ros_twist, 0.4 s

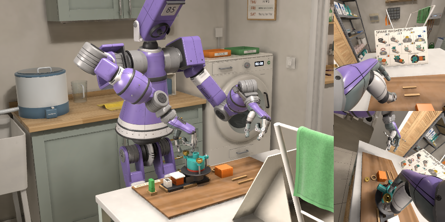R 389 -65 130, 1 0 -100, 62 79 1, 18, tips 15 24 124, 15 70 125, 7 43 74, -10 40 66. L 483 193 163, 11 -46 -88, -97 -25 0, 23, tips 15 -20 125, 15 -73 126, 7 -43 74, -10 -40 66. Base. Camera 1665 -889 665, -84 49 -24, 51 86 -3

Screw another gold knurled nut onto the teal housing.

right_twist: {linear: {x: -0.002, y: -0.002, z: -0.001}, angular: {x: -0.01, y: 0.01, z: 0.35}}
right_gripper: {position: 0.017}
right_thumb: {thumb_x: 0.000, thumb_y: 0.000, thumb_z: 0.000}
right_index: {index_x: 0.000, index_y: 0.000, index_z: 0.000}
right_middle: {middle_x: 0.000, middle_y: 0.000, middle_z: 0.000}
right_ring: {ring_x: 0.000, ring_y: 0.000, ring_z: 0.000}
left_twist: {linear: {x: 0.000, y: 0.000, z: 0.000}, angular: {x: 0.00, y: 0.00, z: 0.00}}
left_gripper: {position: 0.023}
left_thumb: {thumb_x: 0.000, thumb_y: 0.000, thumb_z: 0.000}
left_index: {index_x: 0.000, index_y: 0.000, index_z: 0.000}
left_middle: {middle_x: 0.000, middle_y: 0.000, middle_z: 0.000}
left_ring: {ring_x: 0.000, ring_y: 0.000, ring_z: 0.000}
cmd_vel: {linear: {x: 0.000, y: 0.000}, angular: {z: 0.000}}
